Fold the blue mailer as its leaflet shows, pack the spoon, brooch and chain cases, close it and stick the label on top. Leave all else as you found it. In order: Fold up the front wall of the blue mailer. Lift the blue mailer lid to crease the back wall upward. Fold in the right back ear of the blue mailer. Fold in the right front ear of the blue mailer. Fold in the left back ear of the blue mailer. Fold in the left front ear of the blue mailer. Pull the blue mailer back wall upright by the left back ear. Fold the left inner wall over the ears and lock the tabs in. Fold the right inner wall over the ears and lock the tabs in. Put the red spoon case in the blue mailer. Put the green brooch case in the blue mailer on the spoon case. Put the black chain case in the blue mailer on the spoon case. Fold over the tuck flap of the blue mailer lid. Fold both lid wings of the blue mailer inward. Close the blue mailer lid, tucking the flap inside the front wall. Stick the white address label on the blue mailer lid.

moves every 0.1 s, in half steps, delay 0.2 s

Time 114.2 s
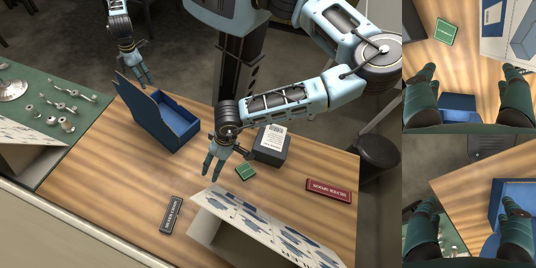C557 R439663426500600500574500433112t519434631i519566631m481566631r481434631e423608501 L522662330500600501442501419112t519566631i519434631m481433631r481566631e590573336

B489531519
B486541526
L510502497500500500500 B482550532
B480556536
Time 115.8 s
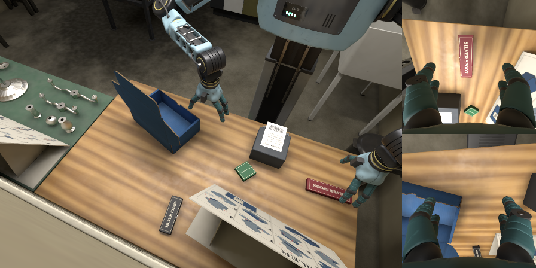C557 R513663382500600500589500455112t519434631i519566631m481566631r481434631e477608450 L619662312500600501466501406112t519566631i519434631m481433631r481566631e682573336

hold
hold
hold
hold
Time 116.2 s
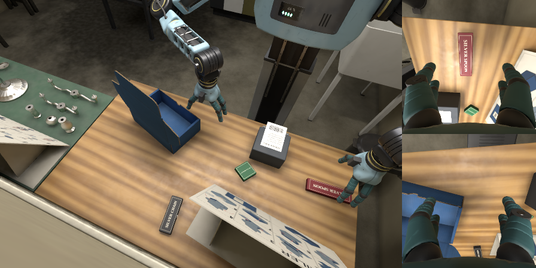C557 R511663382500600500589500455112t519434631i519566631m481566631r481434631e476608450 L618662312501600501466501406112t519566631i519434631m481433631r481566631e682573337

hold
L499520508t500493500i500508500m500508500r500493500
L503542512t500488500i500513500m500512500r500488500
L504552515t500488500i500512500m500512500r500488500
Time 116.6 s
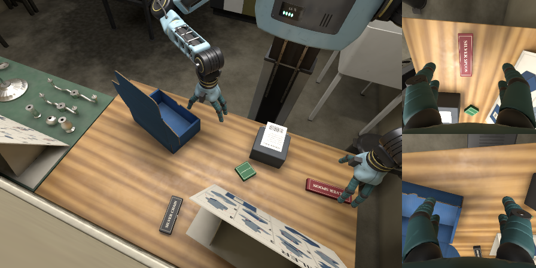C557 R512663382500600500589500455112t519434631i519566631m481566631r481434631e476608450 L618662312501600501466501406112t519566631i519434631m481434631r481566631e682573337

L502548514498500502500t500489500i500512500m500511500r500489500
L501540512t500489500i500512500m500511500r500489500
L501532510t500489500i500512500m500511500r500489500
L503522508t500498500i500501500m500500499r500499500
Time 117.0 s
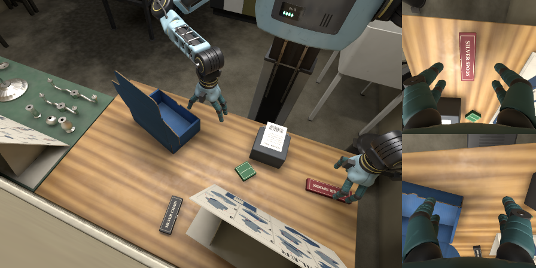C557 R512663382500600500589500455112t519434631i519566631m481566631r481434631e476608450 L618670314500600500466501406085t519551631i519449631m481448631r481552631e680575335

Lt500493500i500511500m500511500r500489500
Lt500496500i500504500m500504500r500496500
Lm500505500
Lt500494499i500510499m500510499r500491499
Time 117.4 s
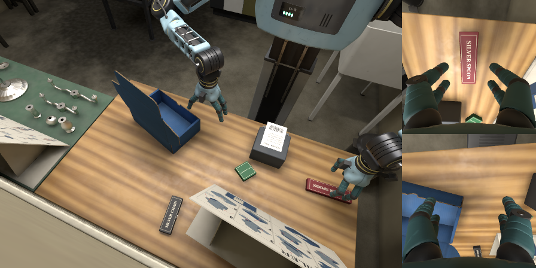C557 R512663382500600500589500455112t519434631i519566631m481566631r481434631e476608450 L618673315500600500466500406066t519542631i519459631m481457631r481543632e679577335

Lt500500499i500499500m500501500r500499500
L498516502t500501500
L496544504r500503500
L496568504
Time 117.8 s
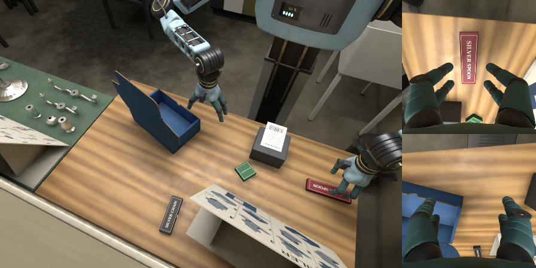C557 R512663382500600500589500455112t519434631i519566631m481566631r481434631e476608450 L618673315500600500466500406058t519538631i519464631m481463631r481538631e679577335

L496578502
L498570502t500497500i500504500m500504500r500496500
L498558502t500493499i500511499m500511499r500489499
L500540502t500497500i500504500m500504500r500496500e477514489
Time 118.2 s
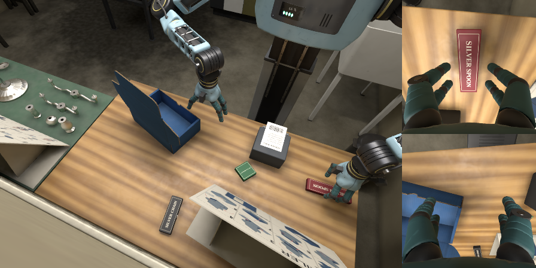C557 R512663382500600500589500455112t519434631i519566631m481566631r481434631e476608450 L618684315500600500466500406063t519540631i519460631m481460631r481540631e675580333

Lt500501500i500499500m500498500r500501500
L502508502i500496500r500504500
Lm500497500
Lt500495500i500505500m500505500r500495500
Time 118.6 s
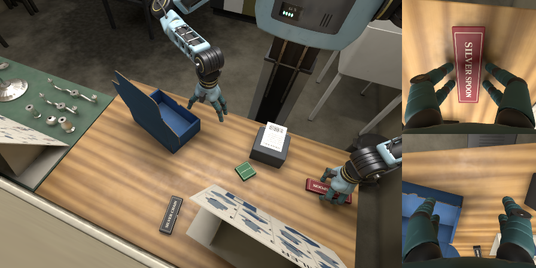C557 R512663382500600500589500455112t519434631i519566631m481566631r481434631e476608450 L618691315500600500466500406056t519536631i519465631m481465631r481535631e671583331

Li500505500m500505500r500495500
Lt500495500i500505500m500505500r500495500
Lt500495500i500505500m500505500r500495500
Lt500495500i500505500m500505500r500495500
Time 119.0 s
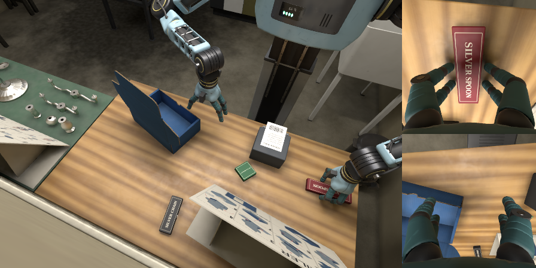C557 R512663382500600500589500455112t519434631i519566631m481566631r481434631e476608450 L618691315500600500466500406050t519533631i519467631m481467631r481533631e671583331

Lt500495500i500505500m500505500r500495500
Lt500499500i500501500m500502500r500495500
Lt500496499i500507498m500507498r500493498
Lt500491498i500515496m500515496r500486496
Lt500486497i500522494m500522494r500480494
hold
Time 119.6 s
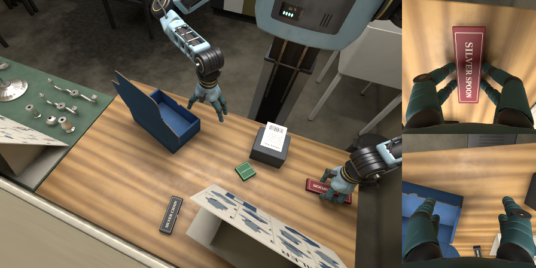C557 R512663382500600500589500455112t519434631i519566631m481566631r481434631e476608450 L618691315500600500466500406041t519528631i519471631m481471631r481528631e671583331

Lm500520494
Li500519494
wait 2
L500456502
L497416506
L491388523
L482390548
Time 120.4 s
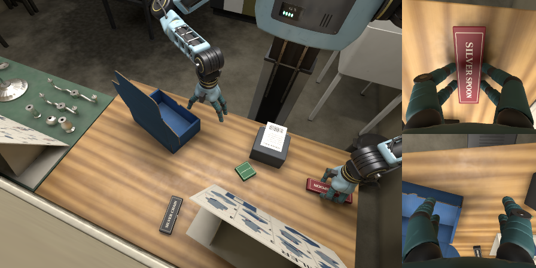C557 R512663382500600500589500455112t519434631i519566631m481566631r481434631e476608450 L617688315500600500466500406039t519527631i519472631m481472631r481528631e671583331

L468412579500498500500
L458434600
L452452613500496498500
L452460615502496498500e472500481
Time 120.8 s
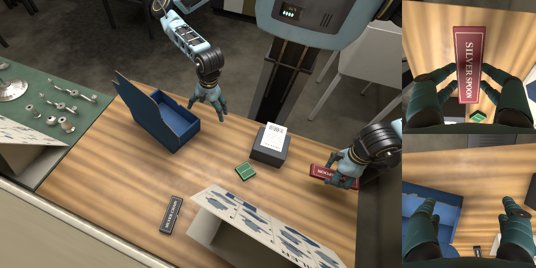C557 R512663383500600500589500455112t519434631i519566631m481566631r481434631e476608450 L614671323499600499467499406039t519527631i519472631m481472631r481528631e679577335

L455464607502496500500e464502478
L462468596e462502477
L468474583502498500500e462504477
L474478567502498500500e464504480
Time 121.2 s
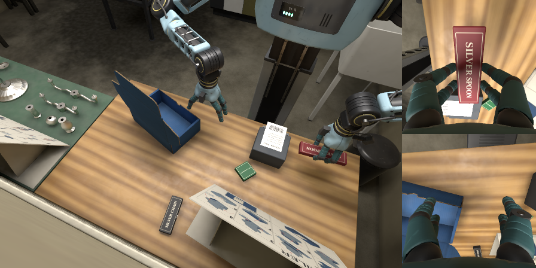C557 R512663382500600500589500455112t519434631i519566631m481566631r481434631e476608450 L607665341500600499469499405039t519527631i519472631m481473631r481528631e676577333

L483484544
hold
hold
L502500504500500500500
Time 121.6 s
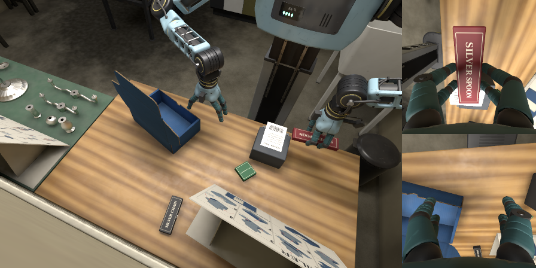C557 R512663382500600500589500455112t519434631i519566631m481566631r481434631e476608450 L603661351500600500470500405039t519527631i519472631m481473631r481528631e670577329

hold
hold
hold
B501498498
B504491493
